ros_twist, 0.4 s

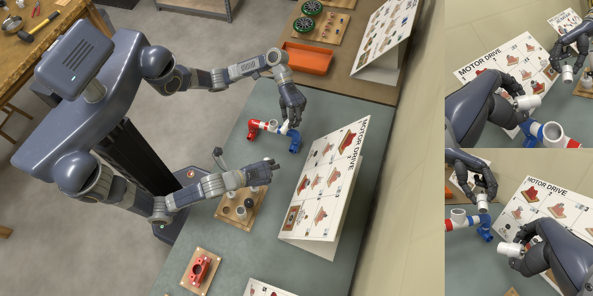R 493 111 134, 8 51 -86, 81 47 36, 26, tips 15 27 124, 23 68 125, 5 68 125, -10 43 56, -22 42 51. L 510 293 170, 16 -47 -87, -73 53 -42, 26, tips 15 -25 124, 24 -66 125, 6 -66 125, -10 -42 56, -22 -42 51. Base. Camera 677 -275 1072, -34 37 -87, 89 43 -16

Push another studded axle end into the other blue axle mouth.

right_twist: {linear: {x: 0.095, y: 0.170, z: -0.152}, angular: {x: 0.39, y: 0.84, z: -0.80}}
right_gripper: {position: 0.011}
right_thumb: {thumb_x: 0.000, thumb_y: 0.000, thumb_z: 0.000}
right_index: {index_x: 0.000, index_y: 0.000, index_z: 0.000}
right_middle: {middle_x: 0.000, middle_y: 0.000, middle_z: 0.000}
right_ring: {ring_x: 0.000, ring_y: 0.000, ring_z: 0.000}
right_little: {little_x: 0.000, little_y: 0.000, little_z: 0.000}
left_twist: {linear: {x: 0.037, y: 0.203, z: -0.048}, angular: {x: -0.44, y: 0.82, z: 0.83}}
left_gripper: {position: 0.011}
left_thumb: {thumb_x: 0.000, thumb_y: 0.000, thumb_z: 0.000}
left_index: {index_x: 0.000, index_y: 0.000, index_z: 0.000}
left_middle: {middle_x: 0.000, middle_y: 0.000, middle_z: 0.000}
left_ring: {ring_x: 0.000, ring_y: 0.000, ring_z: 0.000}
left_little: {little_x: 0.000, little_y: 0.000, little_z: 0.000}
cmd_vel: {linear: {x: 0.000, y: 0.000}, angular: {z: 0.000}}
